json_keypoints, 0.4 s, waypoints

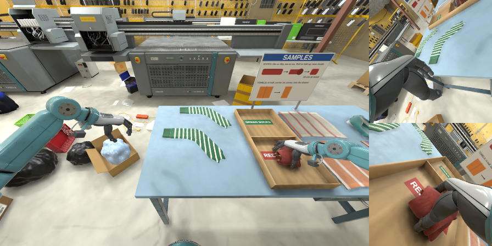R 492 -498 842, 0 0 -100, 97 23 0, 95, tips 15 -9 124, 21 101 126, 4 103 125. L 516 280 972, 0 0 -100, -68 73 0, 46, tips 15 -16 125, 21 -77 125, 5 -77 125. Base. Head 0 42. Camera 147 0 1384, 74 0 -67, 0 -100 0
{"right": {"points": [491.6, -498.1, 962.3, 435.5, -511.3, 842.3, 548.0, -485.3, 842.4], "thumb": [14.7, -8.8, 124.0], "index": [21.1, 100.9, 125.8], "middle": [4.0, 102.5, 125.4]}, "left": {"points": [515.7, 279.4, 1092.2, 493.4, 303.8, 972.2, 538.2, 255.5, 972.1], "thumb": [15.2, -16.4, 124.8], "index": [21.4, -77.1, 125.5], "middle": [4.5, -77.5, 125.2]}, "base": [0.0, 0.0, 0.000], "head": [-0.001, 0.735]}

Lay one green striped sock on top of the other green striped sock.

{"right": {"points": [494.6, -487.1, 1057.4, 437.7, -500.2, 937.6, 550.5, -473.0, 937.2], "thumb": [14.8, -9.3, 123.8], "index": [21.2, 103.3, 125.7], "middle": [4.1, 103.6, 125.1]}, "left": {"points": [515.8, 279.4, 1091.9, 493.3, 303.9, 971.9, 538.4, 255.3, 971.9], "index": [21.5, -77.2, 125.4]}, "base": [0.0, -0.1, 0.000], "head": [0.001, 0.733]}
